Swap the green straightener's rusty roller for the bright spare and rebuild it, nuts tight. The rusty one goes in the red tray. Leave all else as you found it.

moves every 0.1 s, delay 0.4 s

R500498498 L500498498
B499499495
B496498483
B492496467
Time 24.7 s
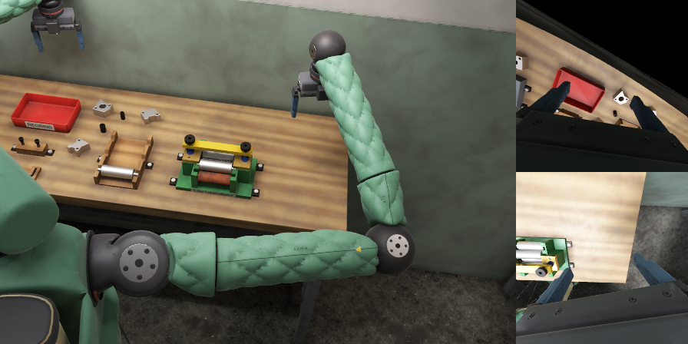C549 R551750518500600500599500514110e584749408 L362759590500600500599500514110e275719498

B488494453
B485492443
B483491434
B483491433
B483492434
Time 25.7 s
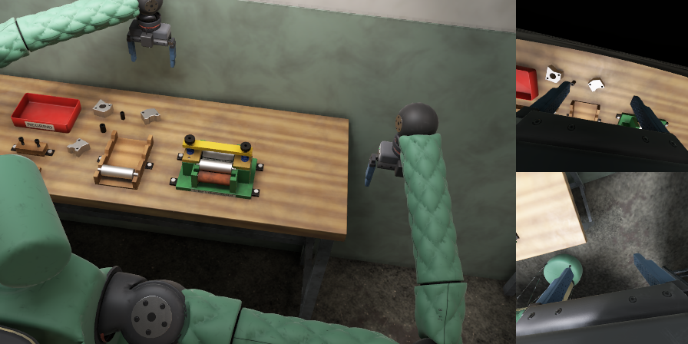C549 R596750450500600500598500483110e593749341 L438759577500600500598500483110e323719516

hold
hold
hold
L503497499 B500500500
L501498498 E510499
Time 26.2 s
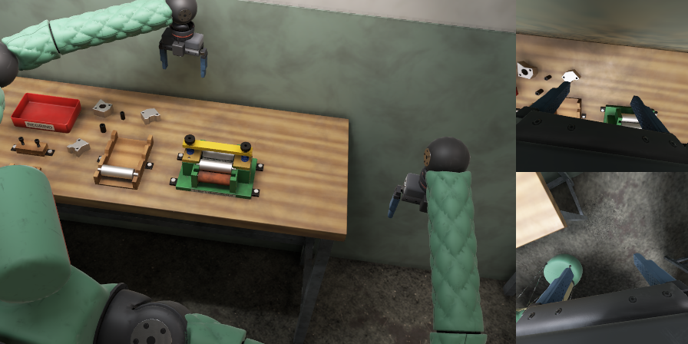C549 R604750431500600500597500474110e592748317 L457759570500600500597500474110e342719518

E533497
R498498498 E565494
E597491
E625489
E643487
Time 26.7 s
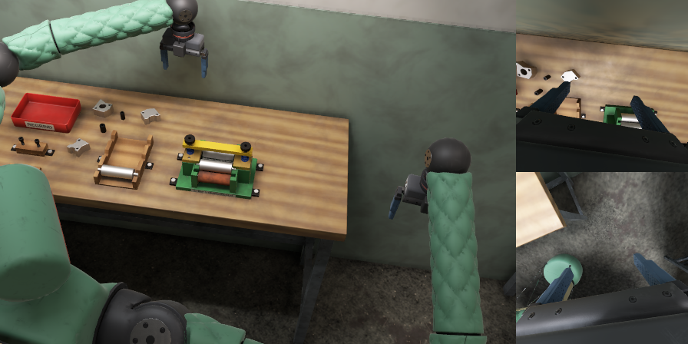C549 R604750430500600500597500474110e592749316 L458759569500600500597500474110e342719518

E651487
E645487
E628489
E600491
E566494
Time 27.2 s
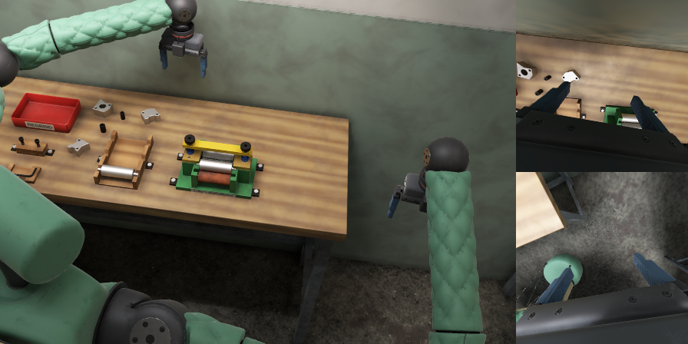C549 R604750430500600500597500474110e592749317 L458759570500600500597500474110e342719518

hold
hold
hold
hold
hold
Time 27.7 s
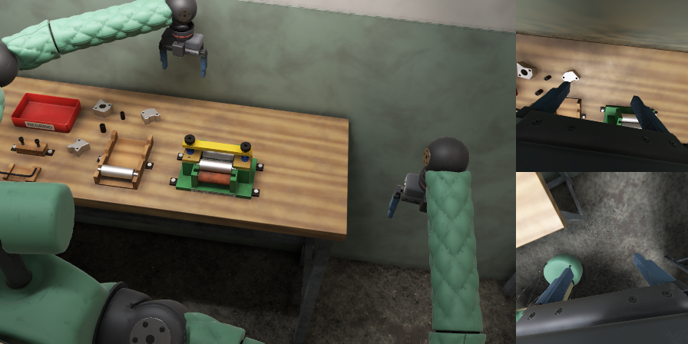C549 R604750430500600500597500474110e592749317 L458759570500600500597500474110e342719518

hold
L499498498500504500460
L499497491500525500460
L499495483500547500460e505505501
L499492473500557500460e500503500
L499490466500559500476e501504501
L499490463499559500500e501505501
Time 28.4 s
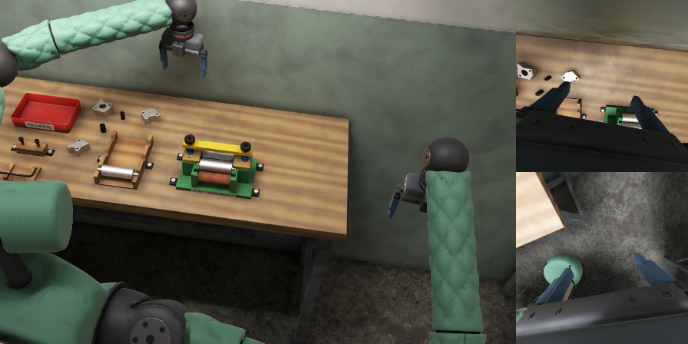C549 R604750430500600500597500474110e592749317 L458759570500600500596500472110e342719518

L499491463499559500500e502505501
L499492462500560500500e503506501
L500492462500559500500e504506501
L500493462499560500500e506506501
L500493462499560500500e506506501
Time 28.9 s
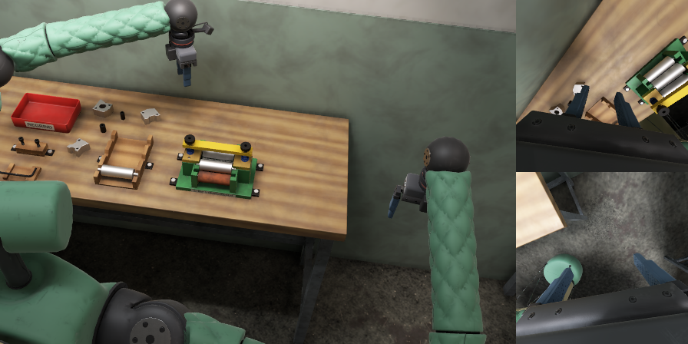C549 R604750430500600500597500474110e592748316 L459756555500600500528500404046e339720518

L499494461500560500500e506507501
L499495461500560500500e507504501
L499498462499559500500e506493499
L499501462499560500500e507495499
L499506466500558500500e509508501
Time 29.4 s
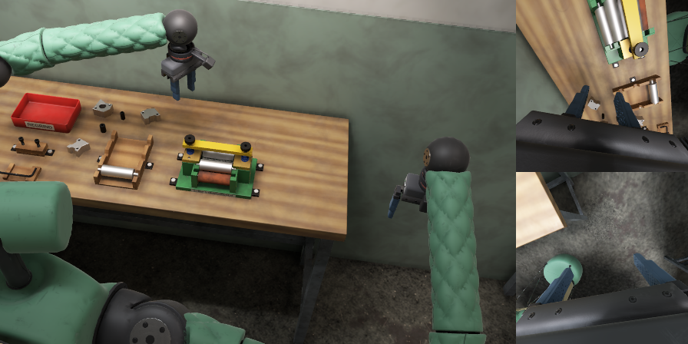C549 R604750430500600500597500474110e592749317 L460753535500600500426500432046e337722519

L500511471500559500500e510518503
L499512483499559500500e510520503
L498511493499555500500e507520503
L498508498500541500500
L499504499500527500500
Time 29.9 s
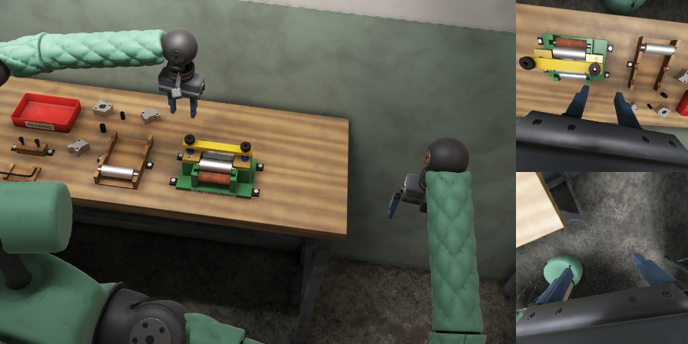C549 R604750430500600500597500474110e592749317 L462753515500600500407500537046e337721519

L499501499500512500500
L499500499
hold
hold
hold
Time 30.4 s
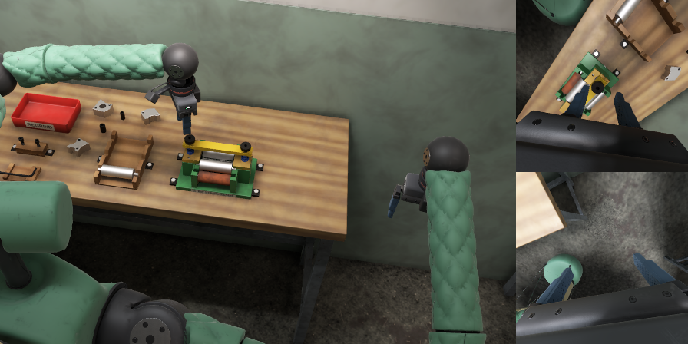C549 R604750430500600500597500474110e592748317 L462759511500600500467500595046e339729520

hold
L498498499
L497497499
L497497499
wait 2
L501505499500498500500
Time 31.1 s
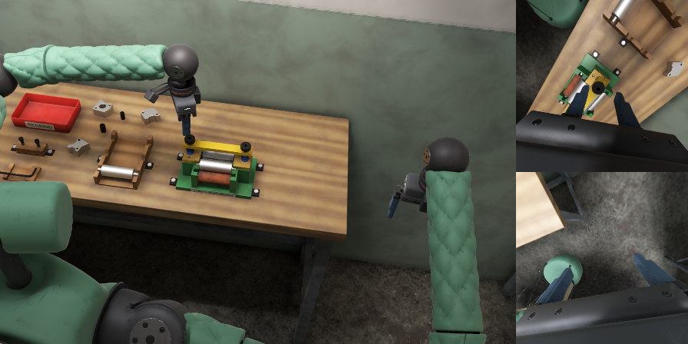C549 R604750430500600500597500474110e592748317 L462759511500600500470500595046e339729520

L504512498500496499500
L506521498500496499500
L507527498500496500500e511513501
L504524498
L500514498
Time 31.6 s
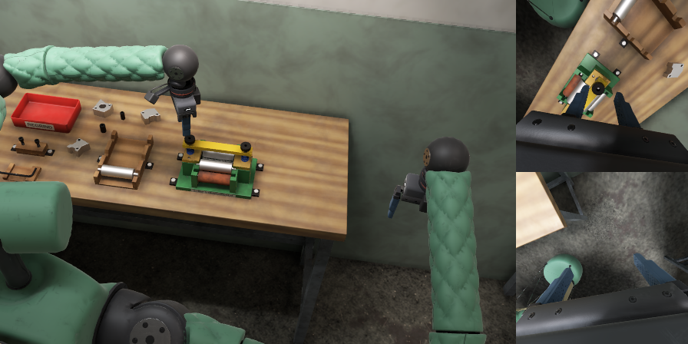C549 R604750430500600500597500474110e592748317 L463761510500600500468500595046e339730520

L498506499
hold
hold
L499499499500500500471
hold
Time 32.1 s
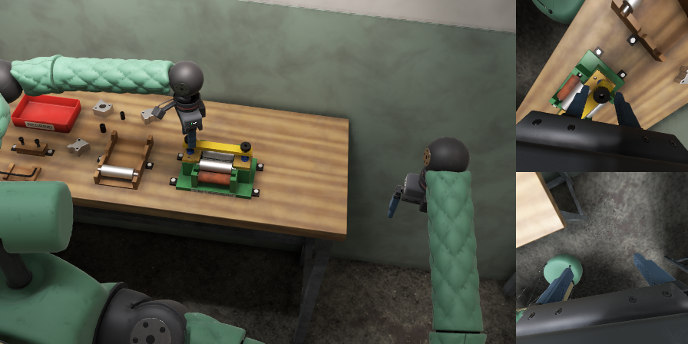C549 R604750430500600500597500474110e592748317 L465772510500600500464500593046e341735521

hold
hold
hold
hold
L499498499500477499500
L499498499500454500500
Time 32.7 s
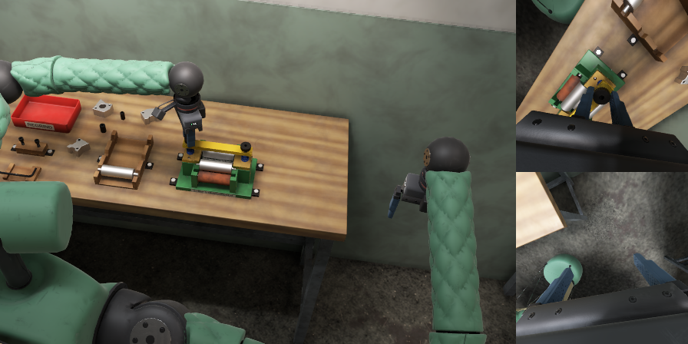C549 R604750430500600500597500474110e592748317 L465772510500600500464500593029e341735521

L499498500500446500500e505494499
L499498500500446500500
L499498501500446500500
L498498501500445500500e503495500
L498498501500445500500
L498498501501445500500e504491499
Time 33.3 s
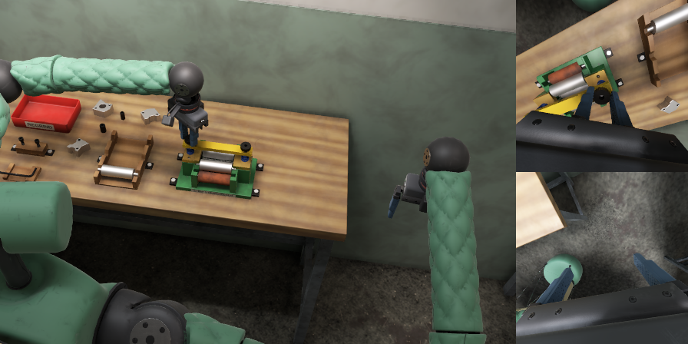C549 R604750430500600500597500474110e592749317 L465772510500600500422500562029e340734520

L497498501501445500500
L497498501500444500500e503493499
L497498501500446500500
L496498501500446501500e505490498
L496498500500445501500
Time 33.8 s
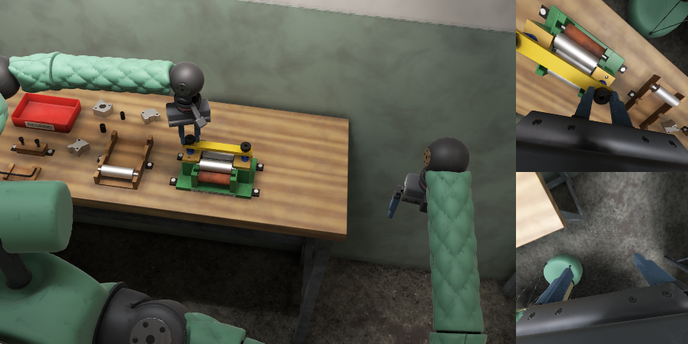C549 R604750430500600500597500474110e592748317 L466772510500600499406500467029e340730520

L496498500500445501500
L495498500500445501500e504492499
L495498499500445501500e506488498
L495498499499445501500e506489498
L495498498499446501500e506491498
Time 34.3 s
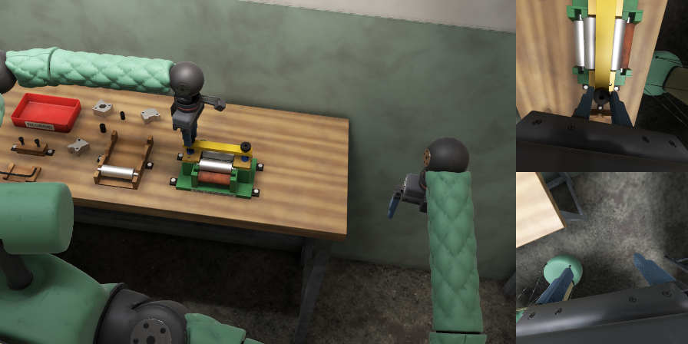C549 R604750430500600500597500474110e592749317 L466772510501600500479500402029e339725519

L496498498499445501500e506491498
L496498498499445501500e506491498
L496498497499446501500e506491498
L496498497499447501500e506491498
L497498497499445500500e506489497
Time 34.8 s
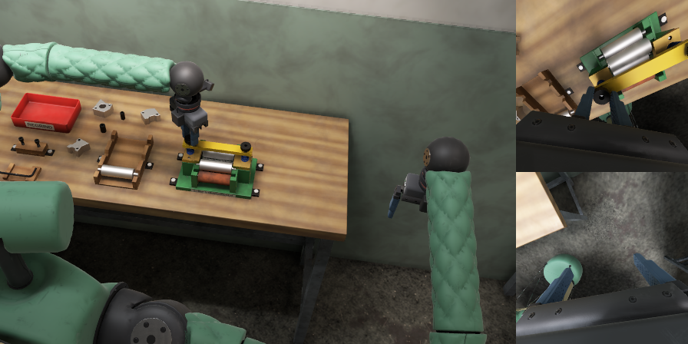C549 R604750430500600500597500474110e592748317 L466772511501600501573500431029e339719518

L497498497499444500500
L498498497499445500500
L498498497499445500511e507489497
L498498497499460500500
L499498498500482500500
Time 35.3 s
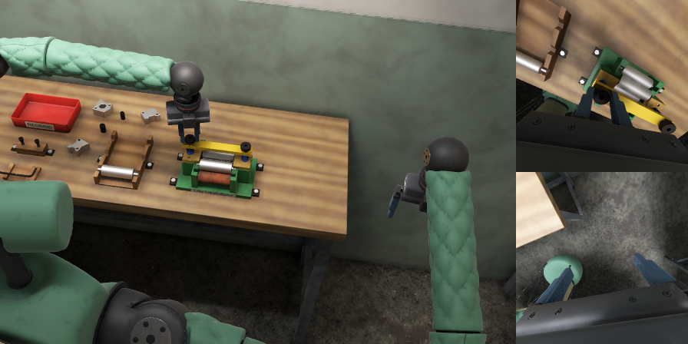C549 R604750430500600500597500474110e592749317 L466772511500600501597500525029e338712517

hold
hold
L498499500499515500500
L498499499499538500500
L498499499500552500500e506516504
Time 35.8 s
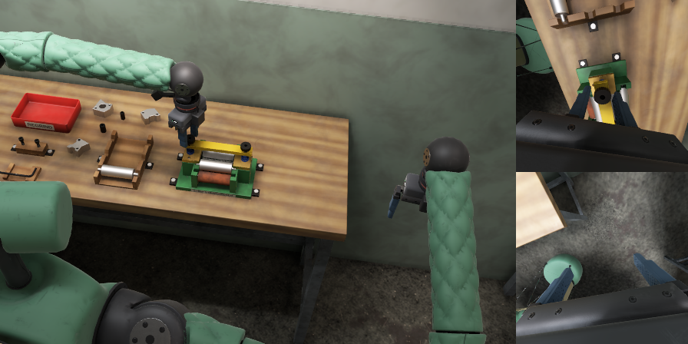C549 R604750430500600500597500474110e592748317 L465772510500600500551500586040e339707515

L499498499500555500500
L499498499500555500500e506516504
L499498499500555500500
L499499499500557500500e505516504
L499499499500556500500
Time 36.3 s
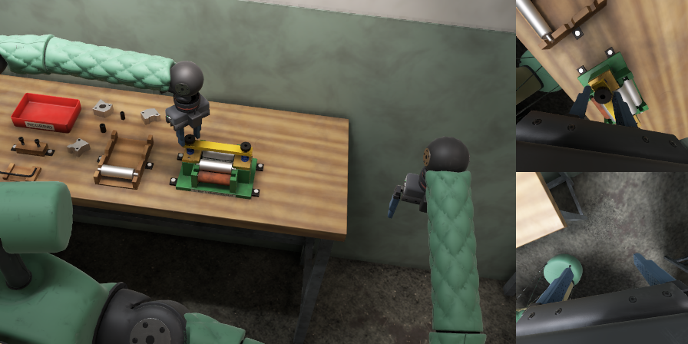C549 R604750430500600500597500474110e592749317 L465772510500600500584500554040e339711516

L498499500500556500500e506514503
L499499500500557499500
L499498499500556500500e507512502
L498499499500556500500
L499498499500556500500e506512502
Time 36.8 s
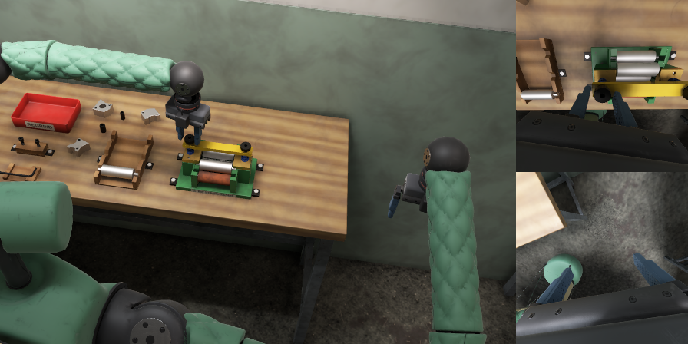C549 R604750430500600500597500474110e592748317 L465771510500600500589500454040e339718518

L498499499500557500500
L499499499500556500500e506512502
L499499499500556500500
L499498499500556500500e506510501
L499499499500556499500
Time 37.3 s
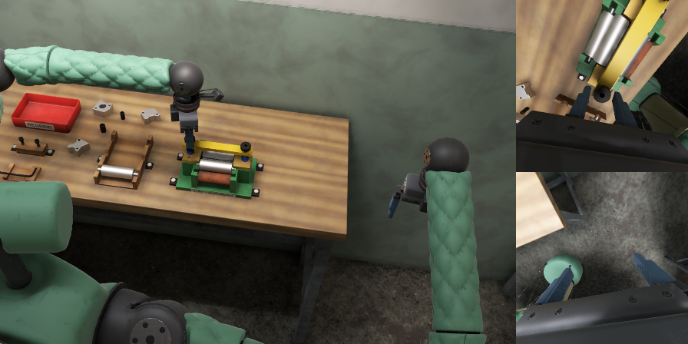C549 R604750430500600500597500474110e592748317 L465772510500600500504500400040e339724519

L499499500500556499500e506510501
L498499500500555500500
L498498499501555500500
L499499499500556500500e505510501
L499499499500556500500
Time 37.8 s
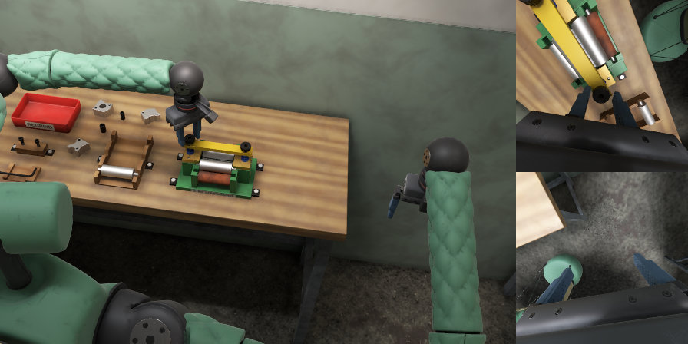C549 R604750430500600500597500474110e592749317 L465772510500600500415500448040e340730520

L499498499500556500500
L499498499500557499500e507507500
L499498500500545499477
L498499500500523500500
hold
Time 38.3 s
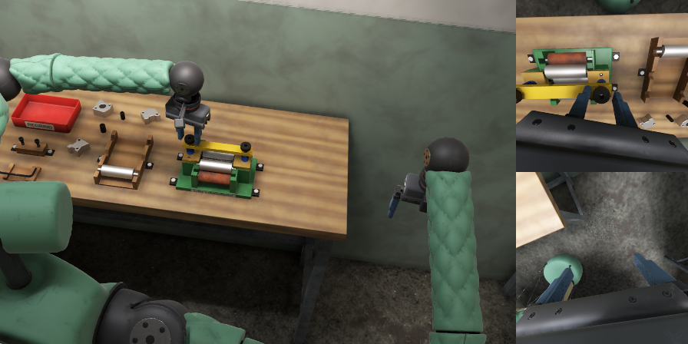C549 R604750430500600500597500474110e592748317 L465772510500600500412500547040e340734520

hold
hold
hold
hold
hold
